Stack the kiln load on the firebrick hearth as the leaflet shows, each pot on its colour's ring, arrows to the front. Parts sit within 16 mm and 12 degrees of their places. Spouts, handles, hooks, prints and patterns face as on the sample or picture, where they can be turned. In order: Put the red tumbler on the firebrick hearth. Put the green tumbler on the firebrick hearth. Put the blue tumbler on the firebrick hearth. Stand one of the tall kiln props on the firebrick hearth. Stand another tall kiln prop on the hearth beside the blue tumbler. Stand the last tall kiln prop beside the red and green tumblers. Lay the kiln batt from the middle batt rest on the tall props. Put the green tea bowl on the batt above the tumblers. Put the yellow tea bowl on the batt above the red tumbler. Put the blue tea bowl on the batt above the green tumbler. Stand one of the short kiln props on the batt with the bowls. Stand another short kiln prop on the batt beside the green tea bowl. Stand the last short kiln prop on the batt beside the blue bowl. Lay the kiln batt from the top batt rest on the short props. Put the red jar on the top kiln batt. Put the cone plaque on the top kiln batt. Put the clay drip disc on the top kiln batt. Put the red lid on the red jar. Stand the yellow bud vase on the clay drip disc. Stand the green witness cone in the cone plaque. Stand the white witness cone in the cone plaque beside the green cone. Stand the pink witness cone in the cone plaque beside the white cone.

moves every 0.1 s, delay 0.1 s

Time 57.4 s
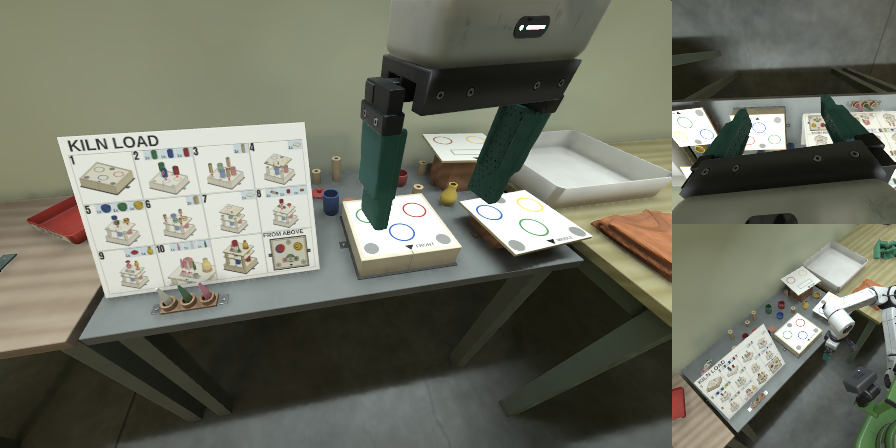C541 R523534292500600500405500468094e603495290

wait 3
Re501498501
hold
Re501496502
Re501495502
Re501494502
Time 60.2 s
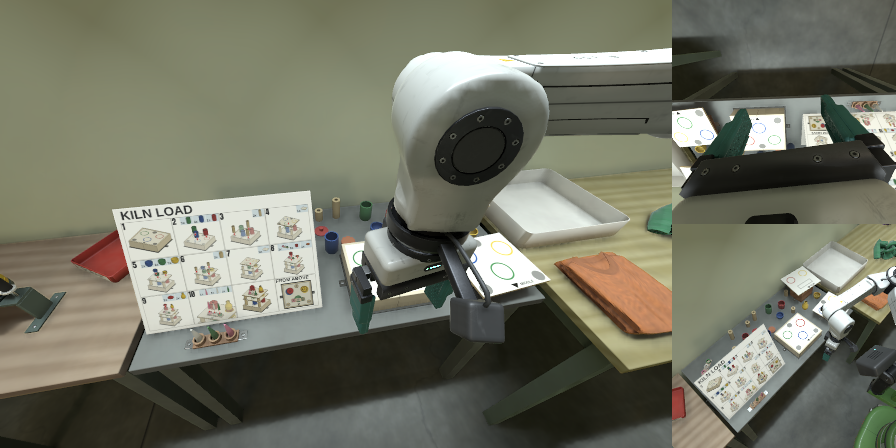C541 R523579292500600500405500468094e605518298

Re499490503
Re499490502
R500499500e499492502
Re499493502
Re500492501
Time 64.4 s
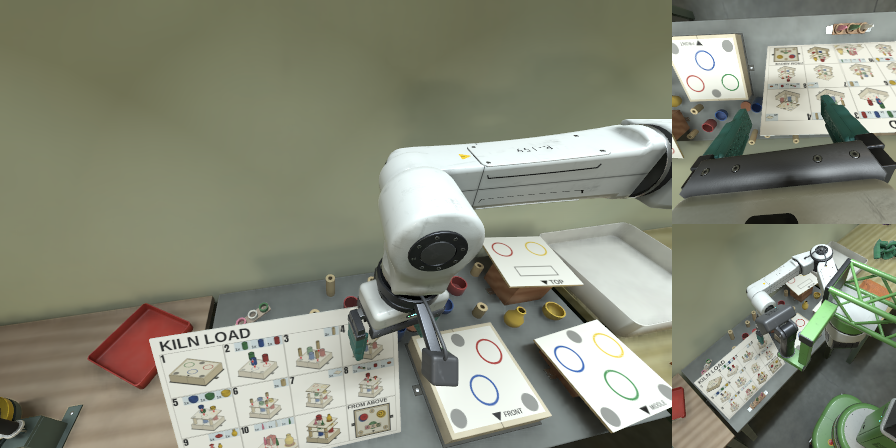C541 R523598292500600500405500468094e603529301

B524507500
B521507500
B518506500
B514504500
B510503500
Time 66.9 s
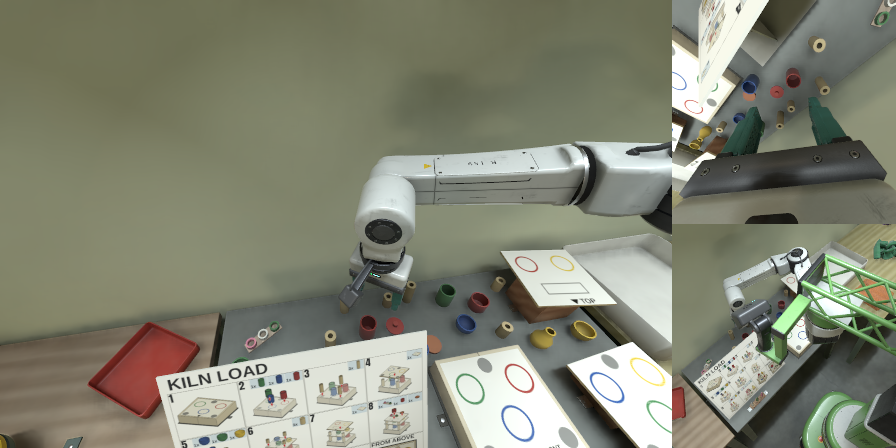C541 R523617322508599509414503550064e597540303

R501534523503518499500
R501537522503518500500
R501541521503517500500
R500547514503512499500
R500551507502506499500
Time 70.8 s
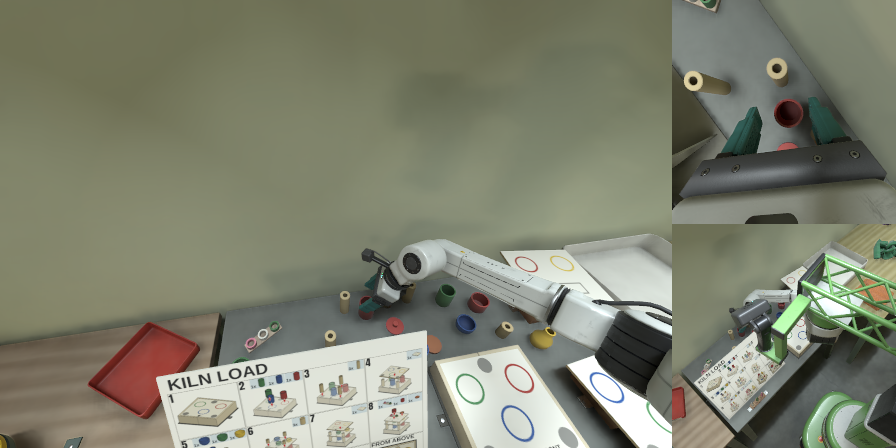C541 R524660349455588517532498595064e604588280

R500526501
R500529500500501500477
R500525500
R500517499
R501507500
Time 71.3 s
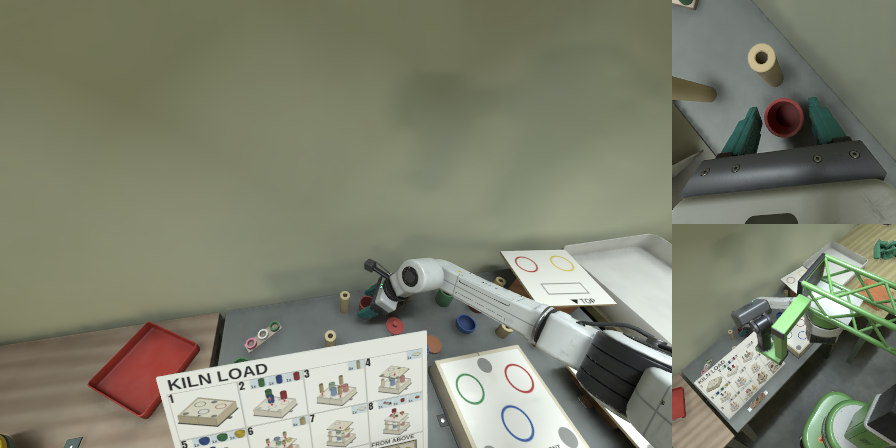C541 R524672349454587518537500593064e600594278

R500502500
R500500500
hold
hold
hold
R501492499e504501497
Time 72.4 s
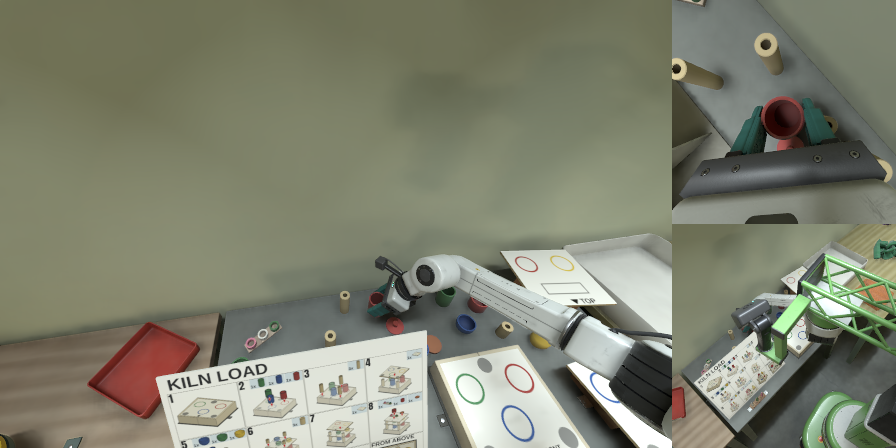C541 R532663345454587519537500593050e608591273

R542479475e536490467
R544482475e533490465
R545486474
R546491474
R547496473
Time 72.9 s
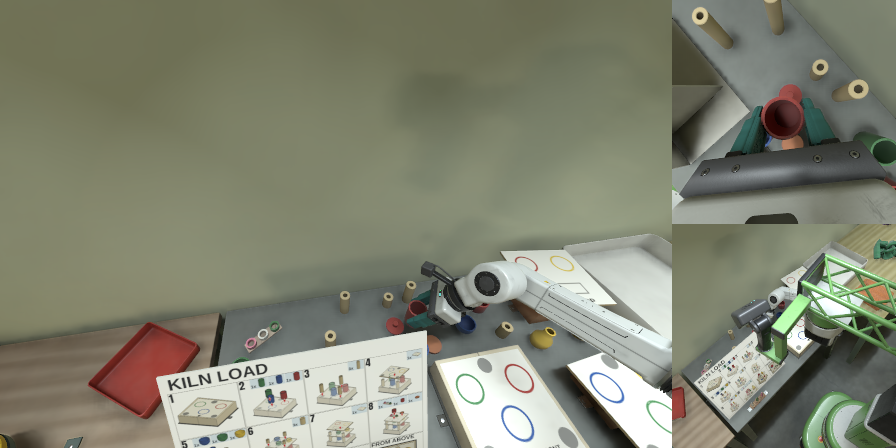C541 R557653330454587518537500593050e629586252

R547499473
R547501473
R546501474
R546501474e509497460
R547500473e507497461
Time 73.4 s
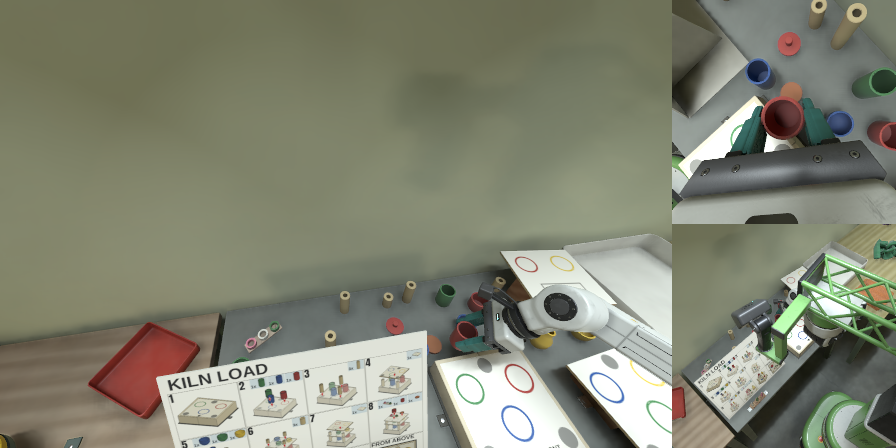C541 R583653316454587518537500593050e637583230

R546501473e506495464
R545501475
R540500478
R534500481
R523500486
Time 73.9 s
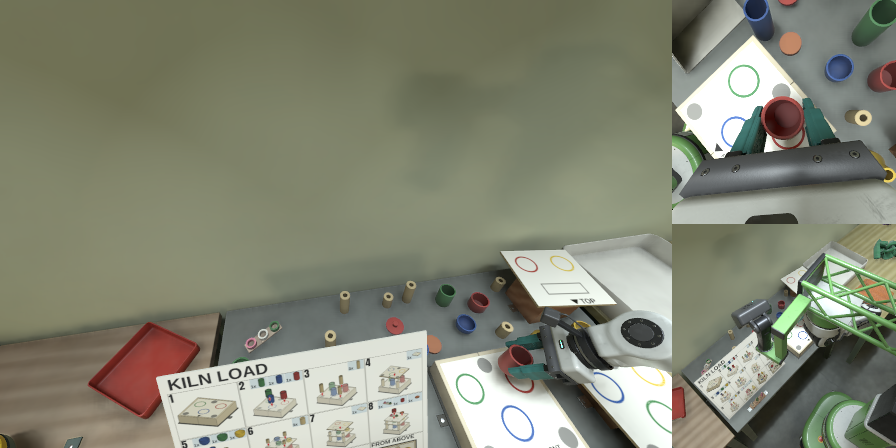C541 R604654304454587518537500593050e639580216

R514500492
R506500496
hold
R500499500
hold
R500500500
R500503500
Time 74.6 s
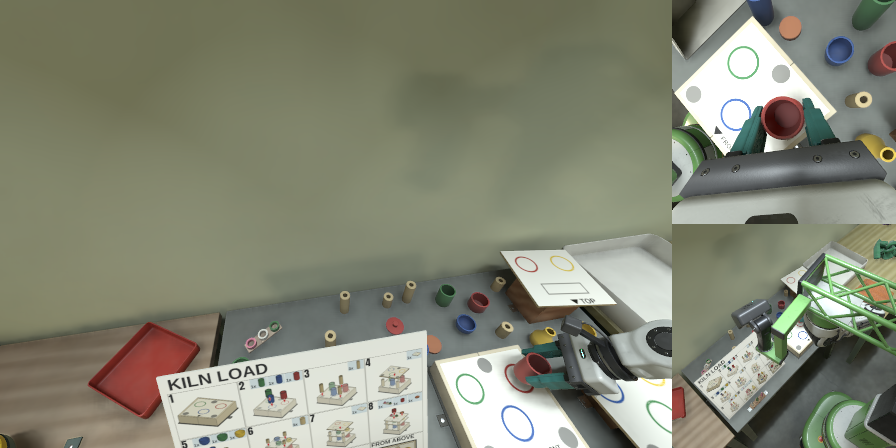C541 R609654301454587518537500593050e640579212

R500506500
R500509501
R500509500
R499507500
R500505500501500500513
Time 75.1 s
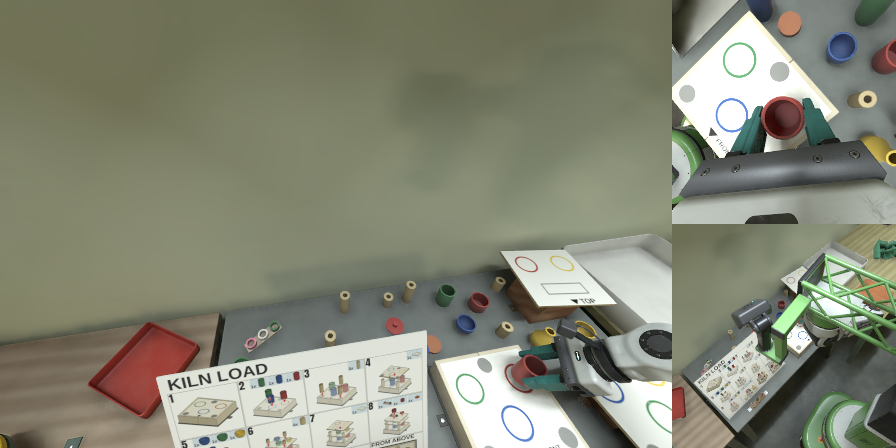C541 R609658301454587518537500593050e639581212

hold
R500500500500500500500
hold
hold
hold
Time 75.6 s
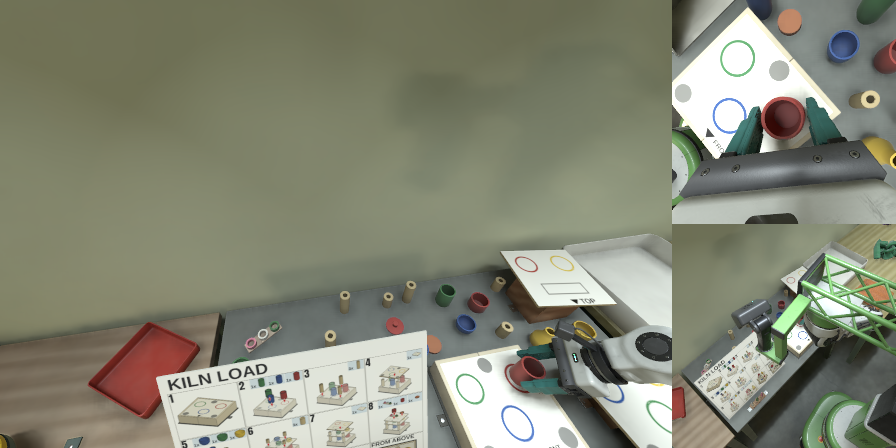C541 R609659301454587518537500593063e638582212

hold
hold
R500492500
R500483500
R500472501
R499466504500500501503
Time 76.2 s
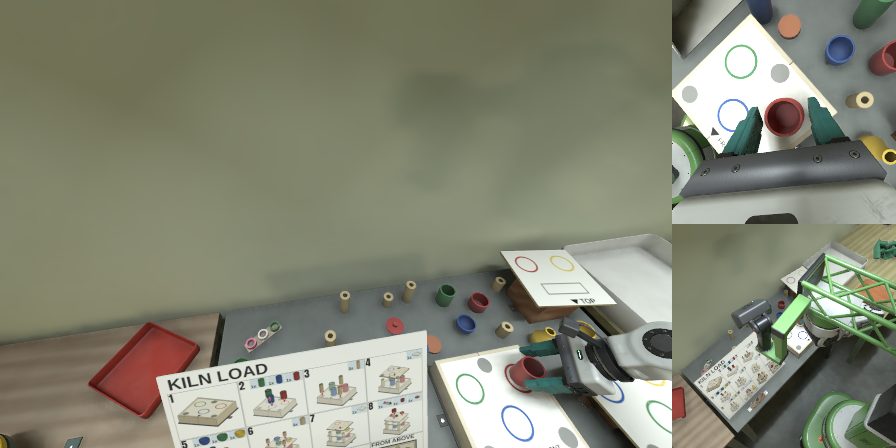C541 R609652302454587518537500593063e640578212

R494472515500501500500
R489484529500503500500
R484497541500503500500e498505537
R482505547500504500500
R481511548500504500500
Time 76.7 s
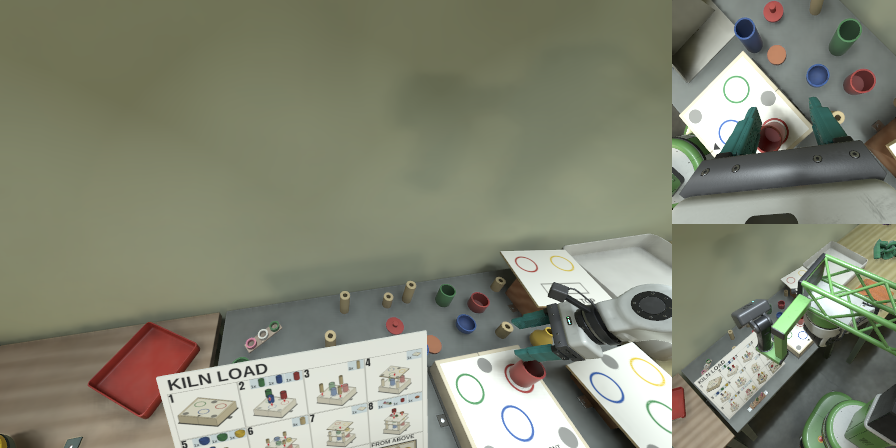C541 R603645318454587520541500591066e641576226

R482514547500504500500
R482515548500504500500
R482516547501505500500
R482516547501505500500
R483516546500504499500
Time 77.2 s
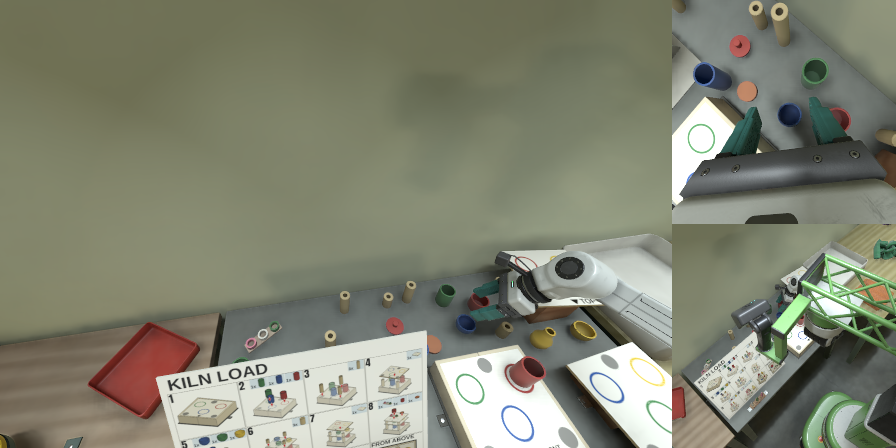C541 R593653344455586524548501588066e632581251

R485514541500504499500
R487511534501503500500
R492508524501502500500
R495505514
R498502506
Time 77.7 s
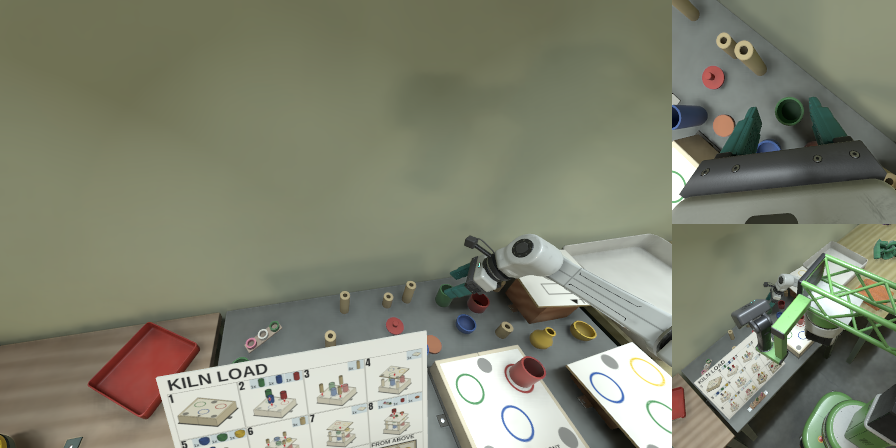C541 R587658359457587525551501586066e623582266

hold
R501500500500501500500
hold
R500500500
R500501500
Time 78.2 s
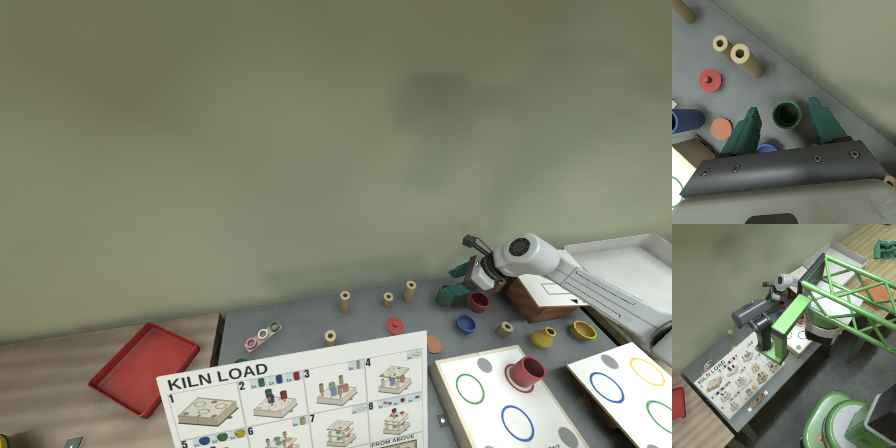C541 R586659360457587526552501585066e622582267

R500505500
R500510500
R499517500
R500523500
R500524500
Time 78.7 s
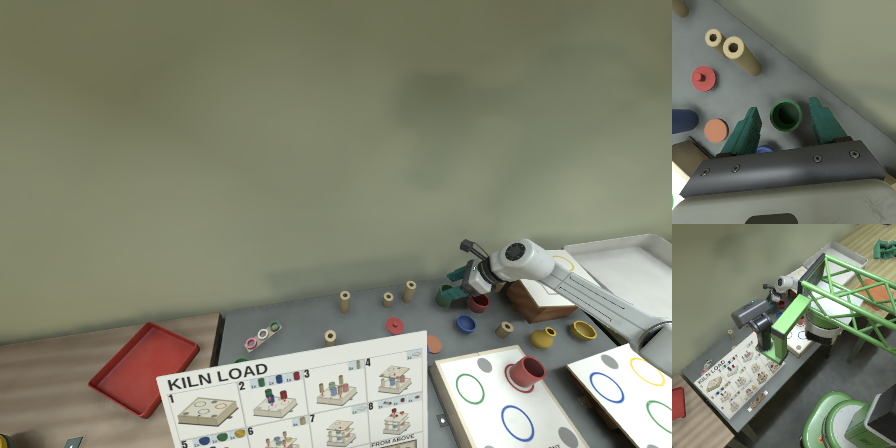C541 R586666360457586526552501585066e618586268

R500522500501500499476
R500517500
R500511499500500500500
R500504500
hold
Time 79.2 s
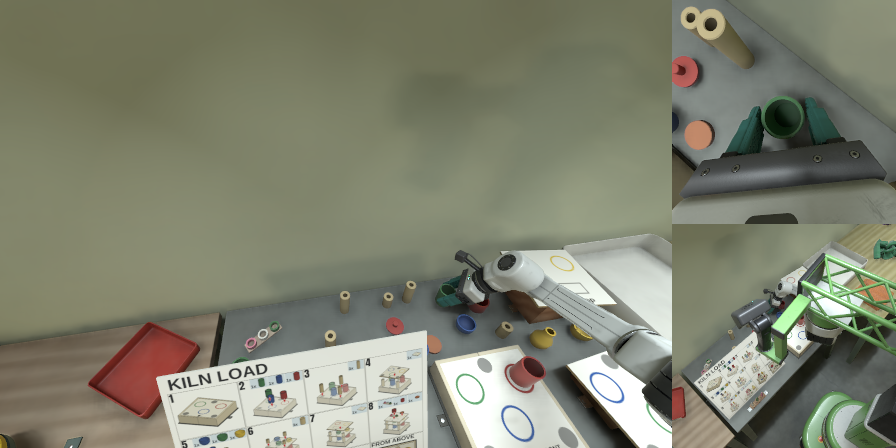C541 R586674360457586526552500585050e614589269

hold
hold
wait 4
R500492499
R499483495
R498473484500497500500
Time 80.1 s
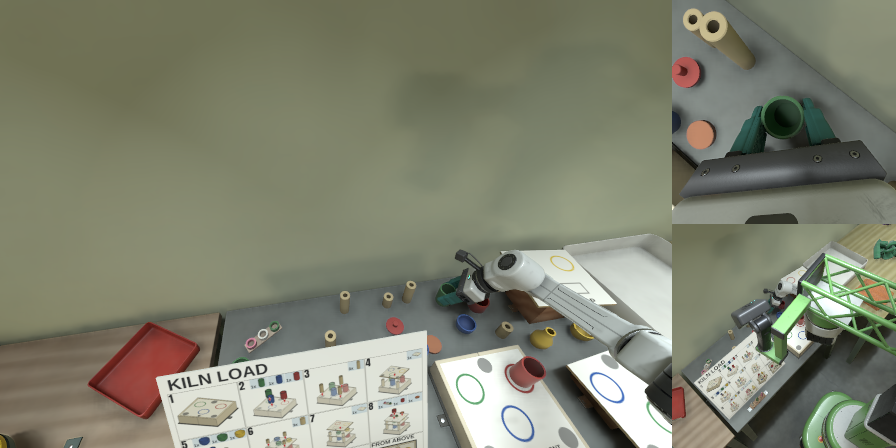C541 R586671359457587526552500585050e616588268

R496468470500495500500
R495471458500493500500
R494477451500492501500
R493482448499492501500
R492486447499492501500e518498459
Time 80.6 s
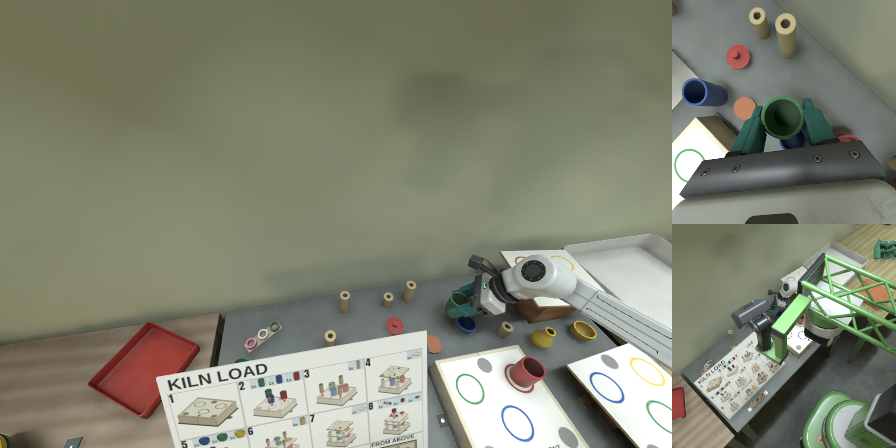C541 R584657338455587521542499591050e632583249

R492489446500491501500
R492492446500491500500
R493495446499491500500
R492497446499491501500
R493498452500492501500
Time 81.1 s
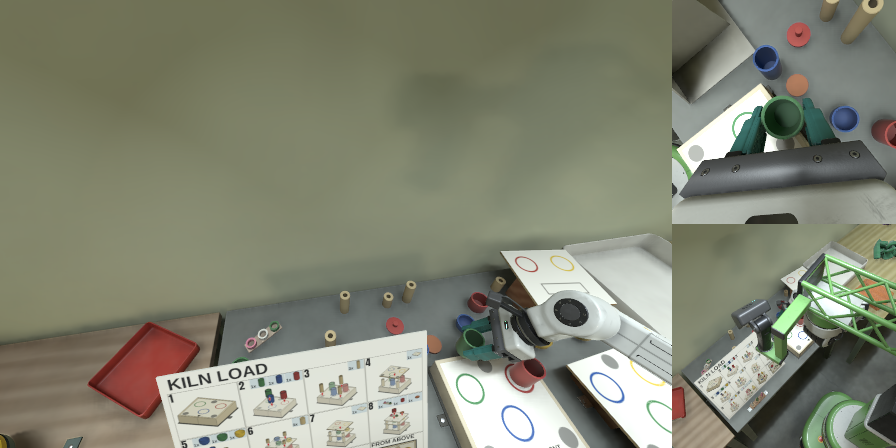C541 R580654309452587514527500596050e639581227

R495499460500493500500
R496500472499495500500e501499480
R497499482
R498499492500499500500
hold
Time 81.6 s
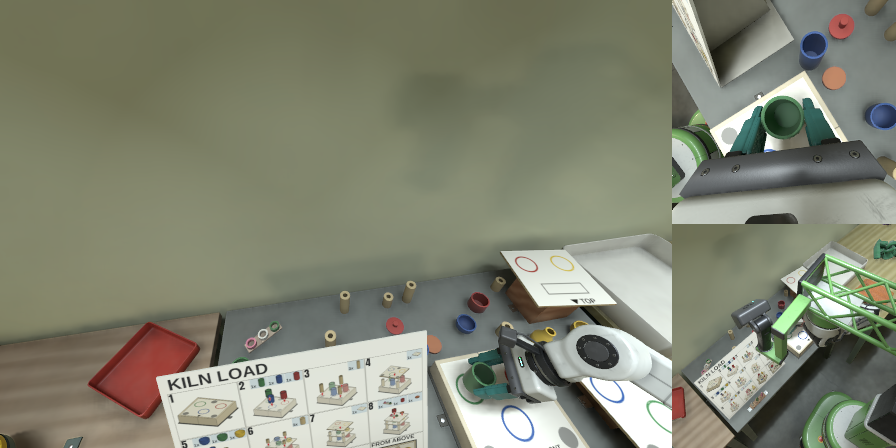C541 R578654295451587510520500598050e640580217

hold
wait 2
R501503500
R501507500
R500509500
R500509500
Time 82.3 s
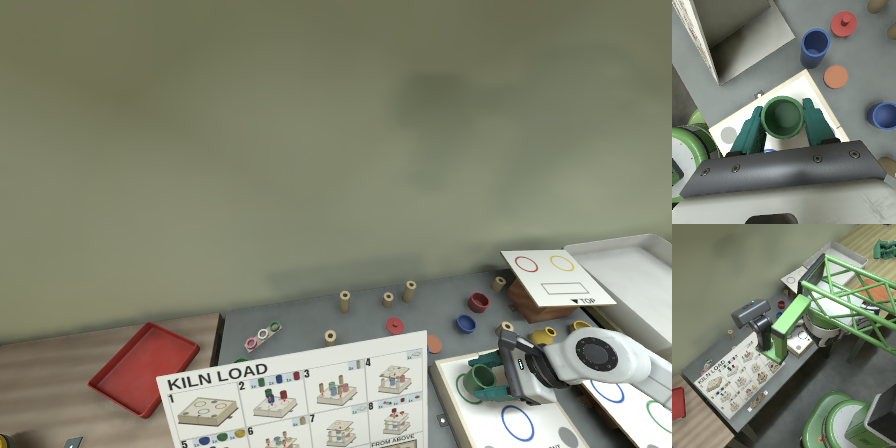C541 R578655295451587510520500598050e639580217

R500507500
R500505500500500500513
hold
hold
hold
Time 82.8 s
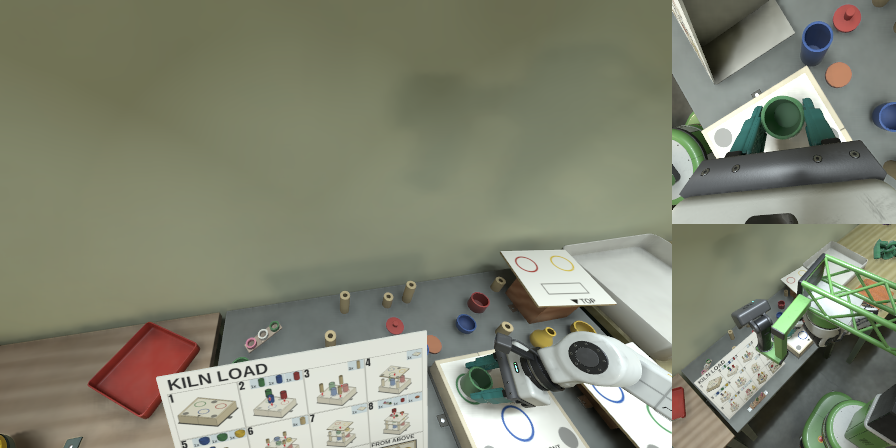C541 R578659295451587510520500598057e638582218

hold
hold
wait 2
R500493500
R500484500
R500472500
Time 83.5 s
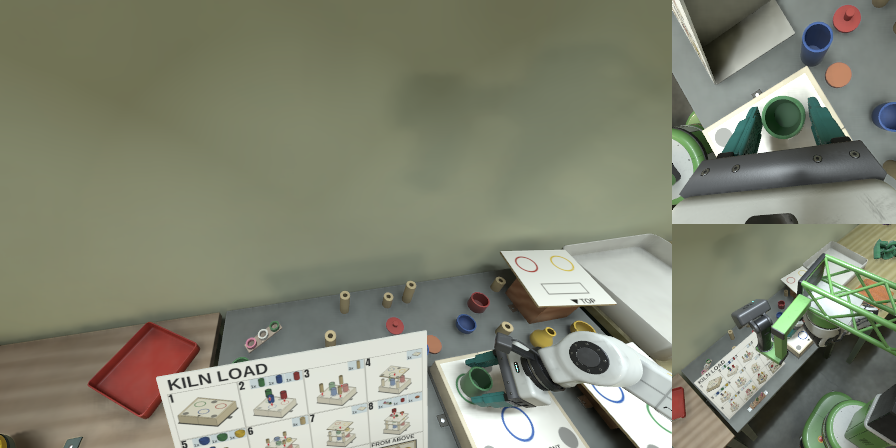C541 R578657295451587510520500598063e639580218

R497465502500500499503
R488468511499500495500e508483523
R478477521498500491500e504486546
R470490529497500488500e497489565
R467502531497500486500e487494573
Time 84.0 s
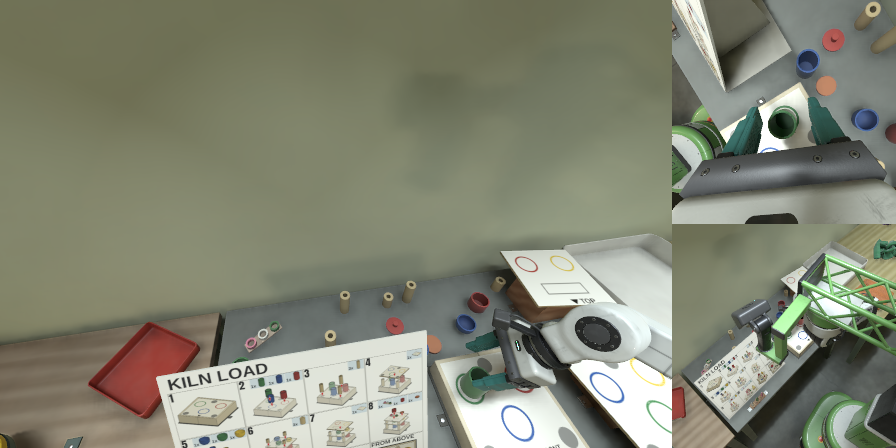C541 R571642301460591508520500598066e642571235

R469518529497500487500e478504567
R474531524498500489500
R480533519499500491500
R485529514499500493500
R490521509499500496500
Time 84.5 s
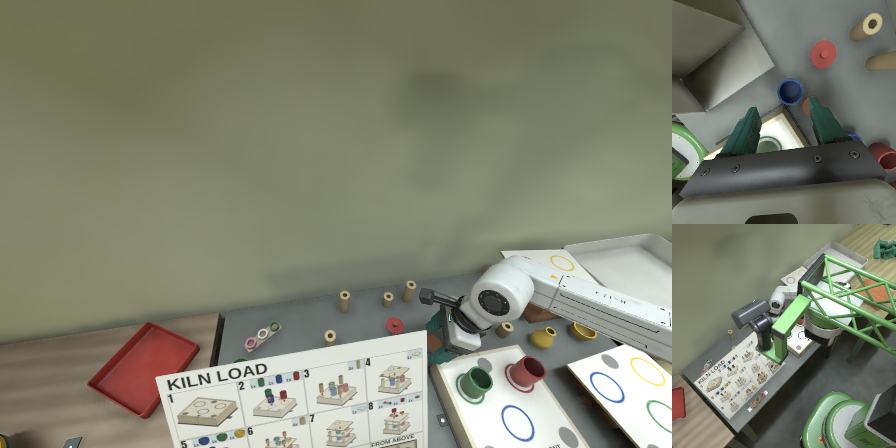C541 R557655315479598504520500598066e629576262

R495513505500500497500
R498506502
hold
hold
hold
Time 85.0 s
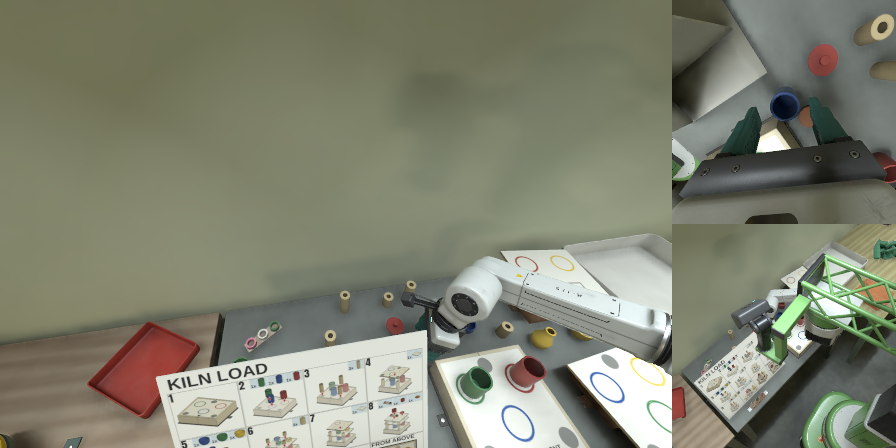C541 R555660317483598504520500598066e627577265

R500507500
R500516500
R500525500
R500528500500500500475e491516496
R500523500
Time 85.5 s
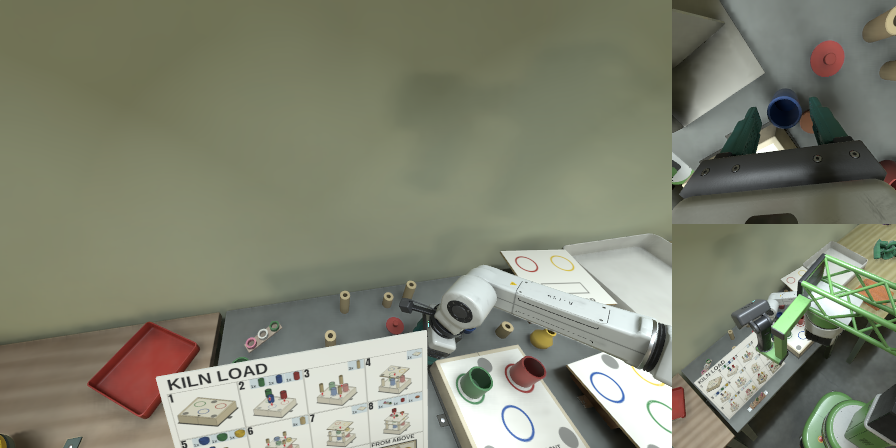C541 R555669317483598503520500598066e624582265

R500515500
R500507500
R500502500
hold
hold
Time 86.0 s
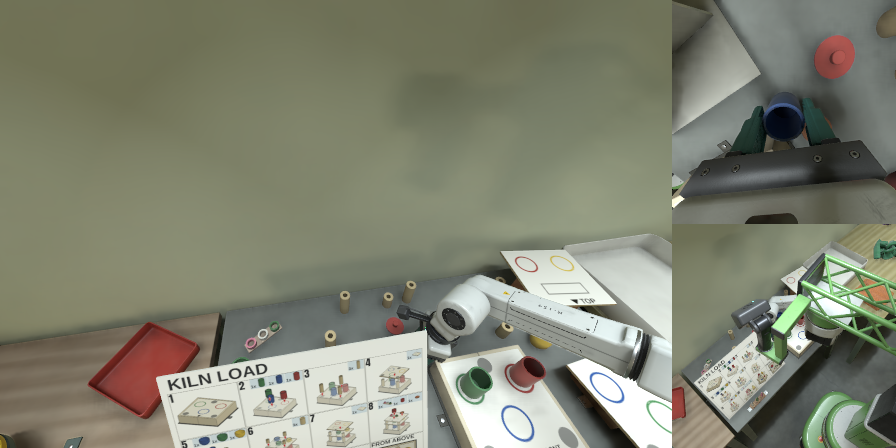C541 R555674317483598503520500598047e622584264

hold
hold
R500491500500500500493
R500480500500500500504
R502465499
R505453496e517478497
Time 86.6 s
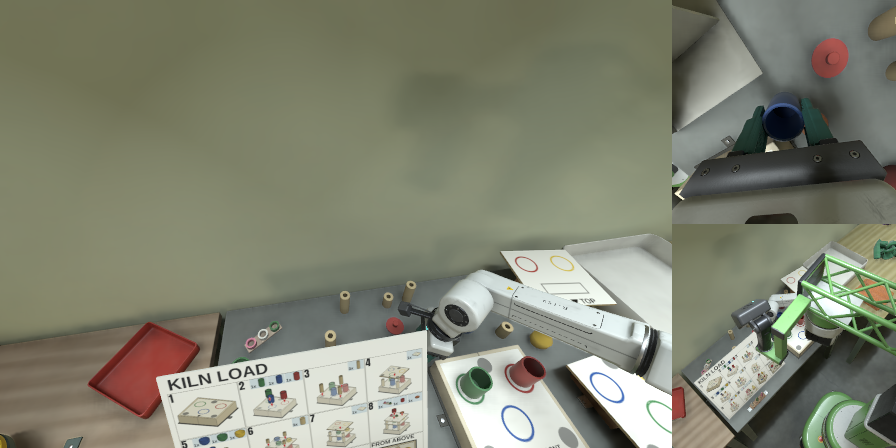C541 R555666317483598504520500598047e625580265

R512449490
R519451483
R526456477
R531463472
R536475468e526480455
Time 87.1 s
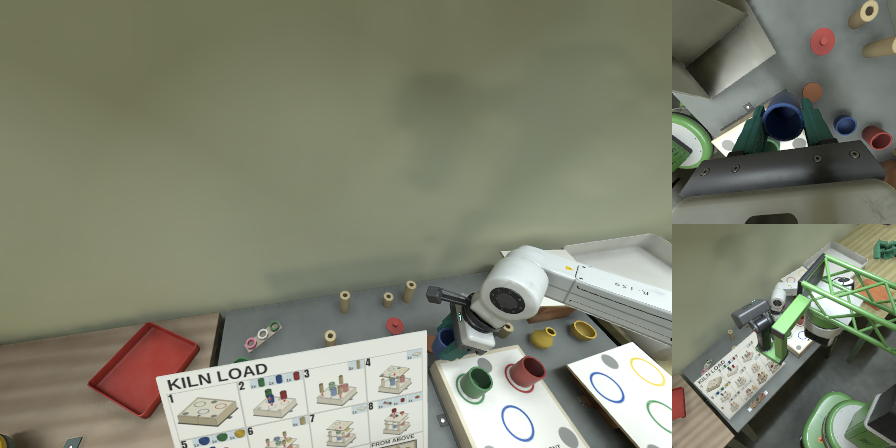C541 R567641307483598504520500598047e639565254

R539486465
R541494463
R542500463
R540510465
R536520468e504499449
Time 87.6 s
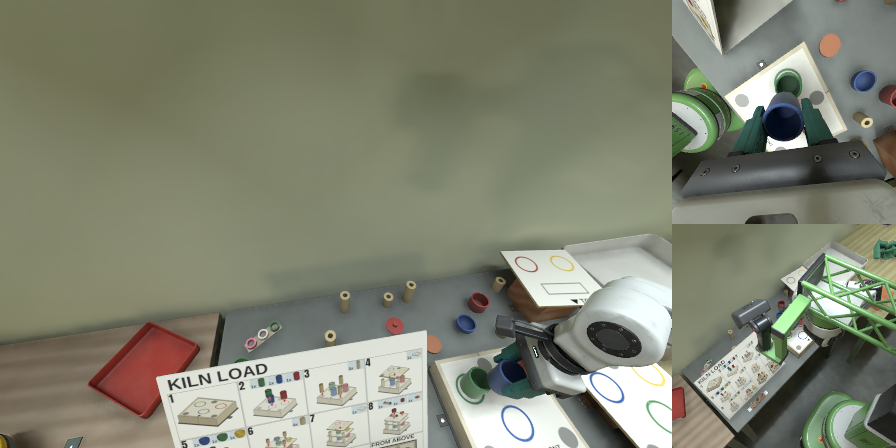C541 R588640288483598504520500598047e648557225

R528528475
R519531483
R510526491
R504517496
R501507499
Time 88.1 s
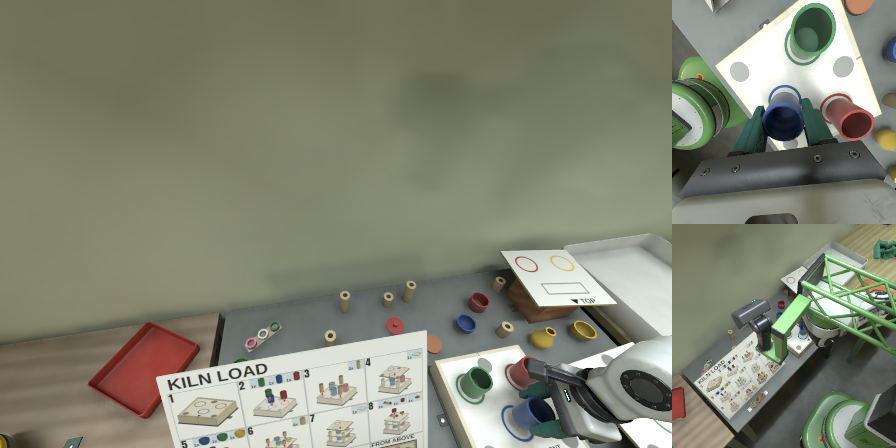C541 R597653280483598503520500598047e647561213

R501501500
hold
hold
R500503500
R500507500
R499509500
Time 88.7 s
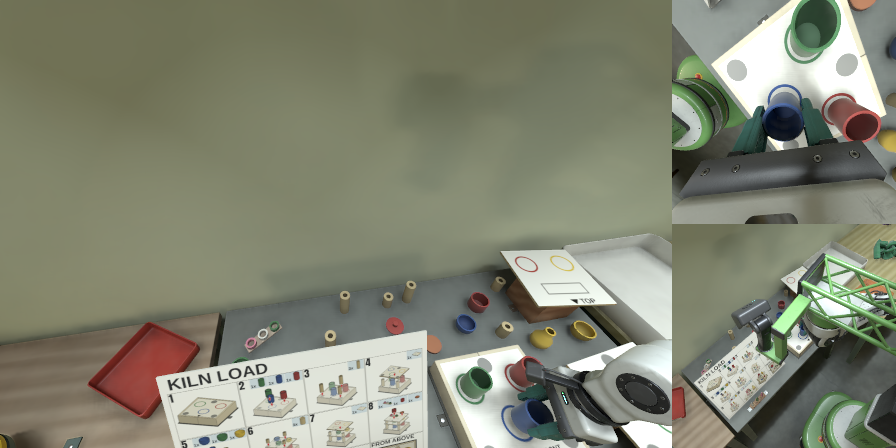C541 R598655280483599503520500598047e647562214

R499509500
R500507500
R500505500500500500516
Re498505498
hold
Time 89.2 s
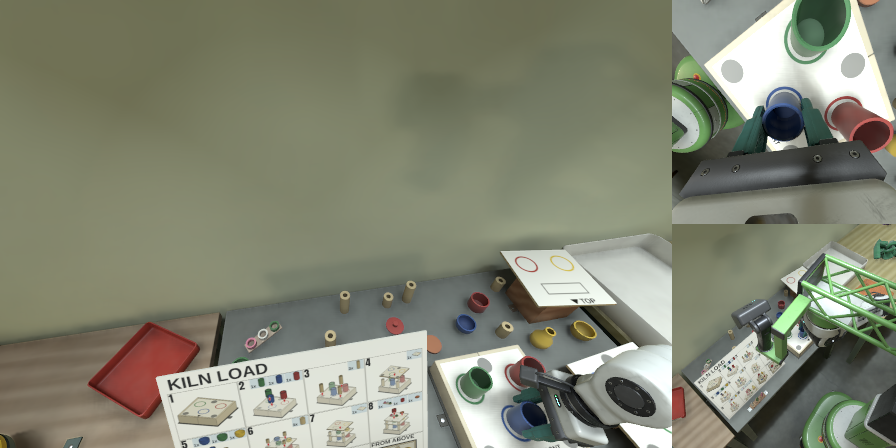C541 R598659280483598503520500598047e646565214

hold
hold
hold
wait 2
R500492500
R500483500
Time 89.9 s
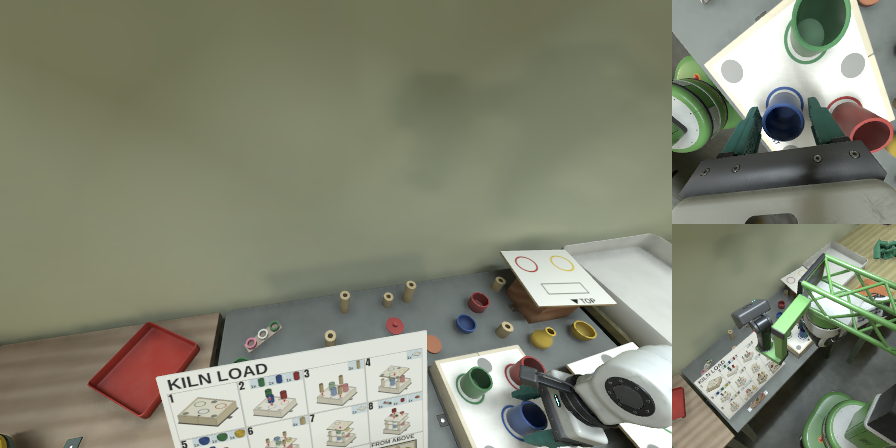C541 R598659280483598503520500598063e646565214

R499472501501499500500
R498466506501497499485
R493471517502493496500
R487480529503488493500e502491541
R484487536503485491500e498496552
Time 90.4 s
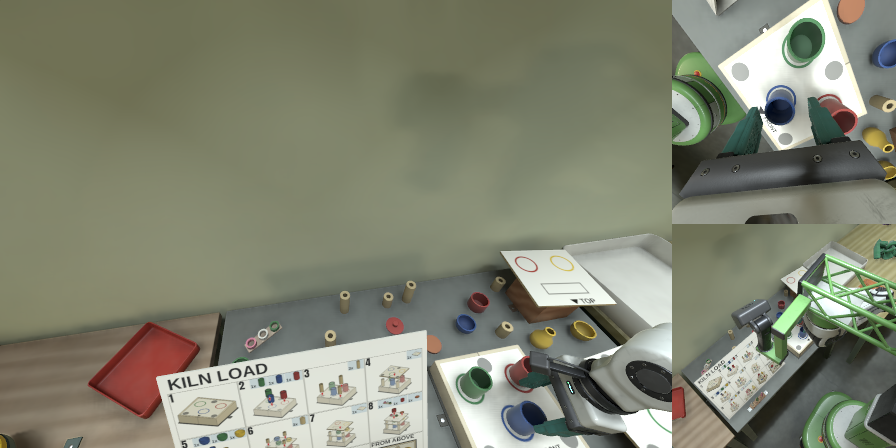C541 R595644285487599505512497599063e649556223

R484491537504485491500
R483493538504485491500
R483493538504485491500
R484493538504484491500
R484492538504484491500e484494546
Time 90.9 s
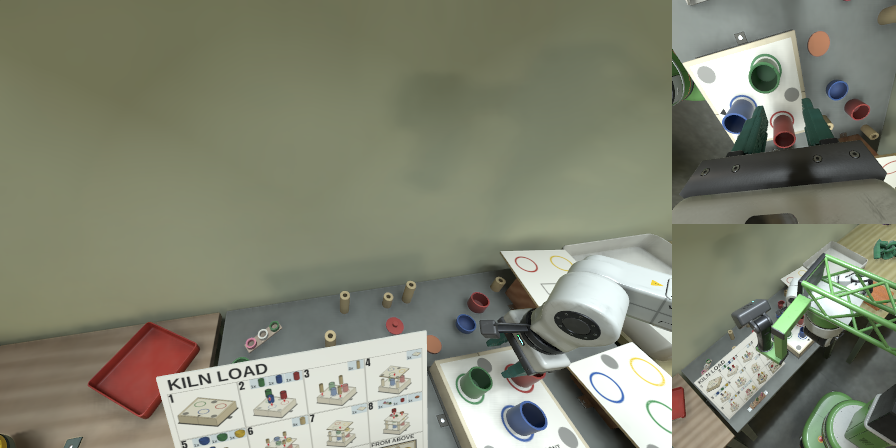C541 R586640305501600510482491598048e644553251

R483492538504485491500
R483492538505485491500
R484493538505484490500
R483494539504484491500
R482500539504485491500
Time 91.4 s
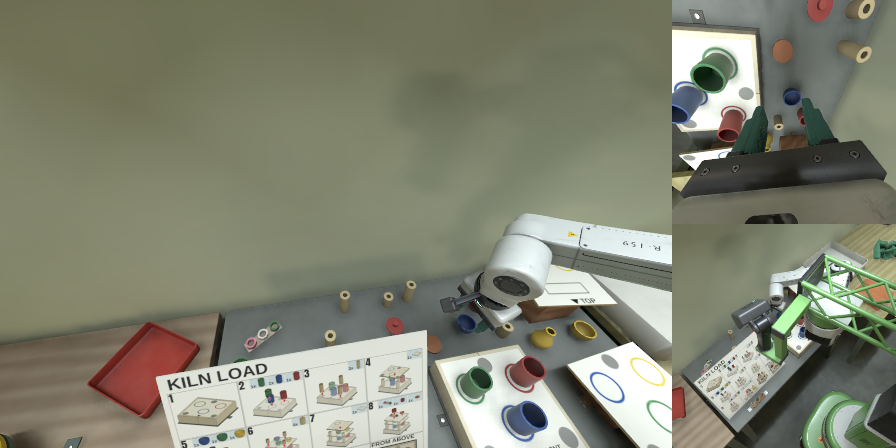C541 R577636326514597520453489587048e632548274

R483506538504485491500e473501532
R483515538504484491500e471508529
R483522538505484491500
R482527538505485491500
R482527537504485491500
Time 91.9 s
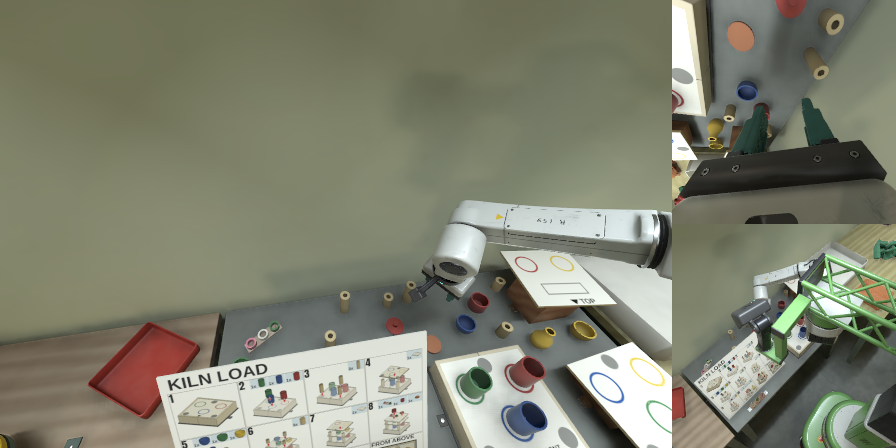C541 R568643347523592532428493569048e615552291

R484524533504486492500
R488521527503489494500
R492514519502492496500
R495509511502495497500
R497504505
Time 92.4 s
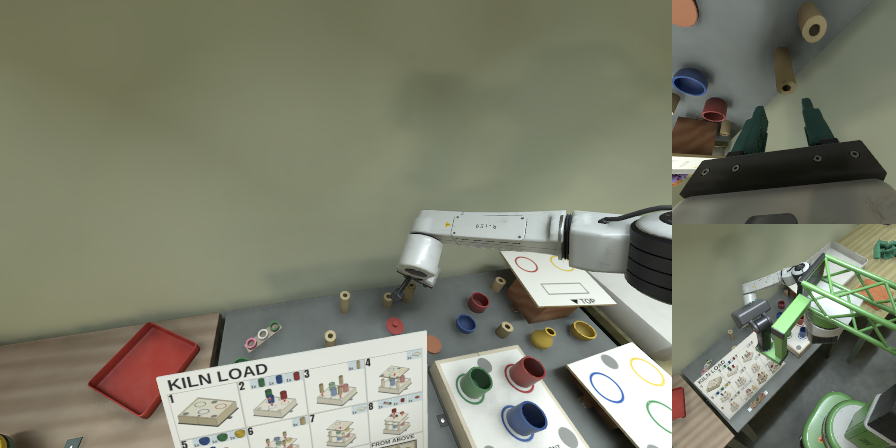C541 R561654362526587542415500553048e602557298

hold
hold
hold
R501508499
R501518499
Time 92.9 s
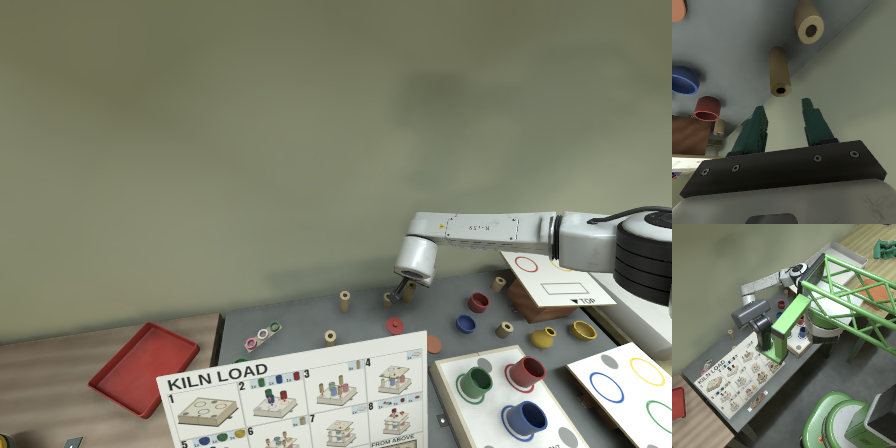C541 R560656363526586543415500552048e601558298

R500527499e493520497
R499529499500500500477
R500524500
R500516500
R500508500
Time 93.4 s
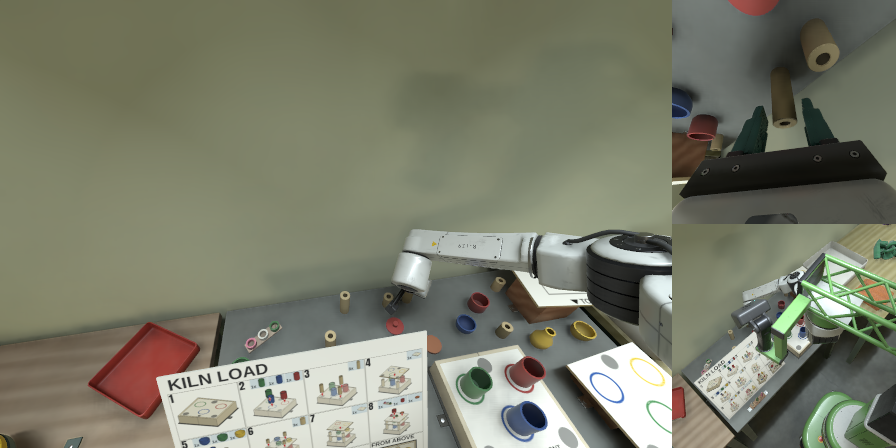C541 R560669362526586543415500552048e597567297

hold
R500500499
hold
hold
hold
R502492499
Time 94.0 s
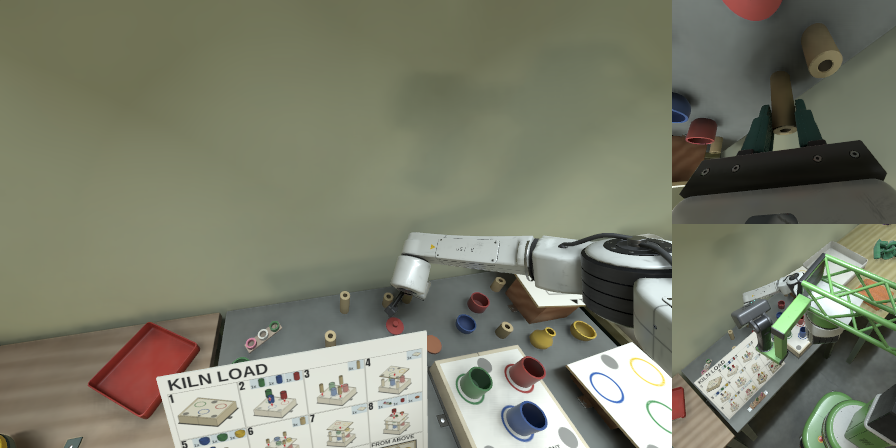C541 R560669362526586543415500552032e596567297

R506483496500501500490
R517476486500505500500
R528474475500509500500
R535474468500511500500e538482482
R537475465499511500500e538482479
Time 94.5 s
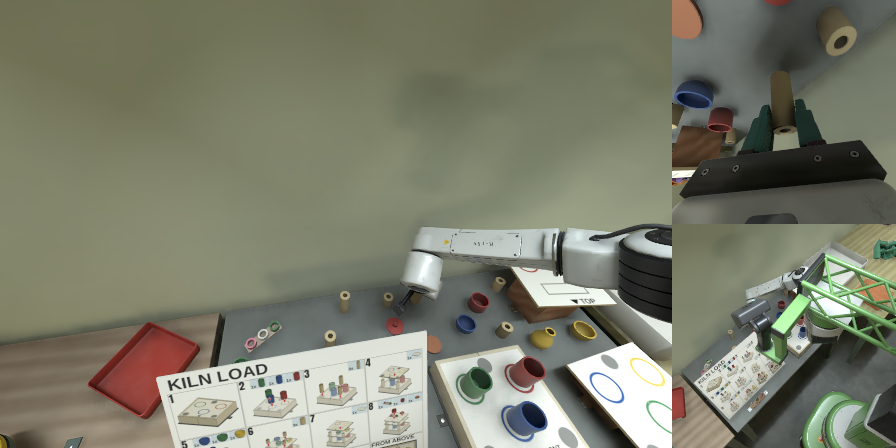C541 R569659355530586541420500560031e610559292

R537475464499512500500e536482477
R536475463500512500500
R535476461500512500500
R534476460500513500500
R532475459500513500500
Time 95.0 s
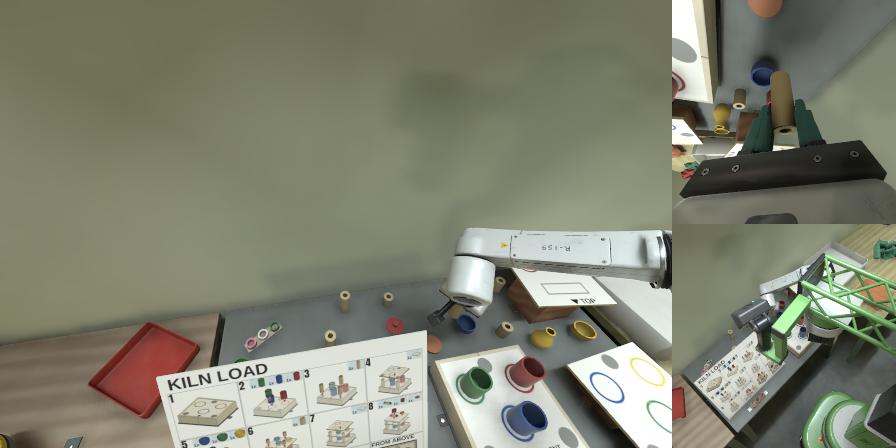C541 R588646335537587533434499575031e628548279

R531475458499512500500e527482468
R530476457499512500500e526484465
R529478456500513500500
R529485454500513499500
R528493452500513499500
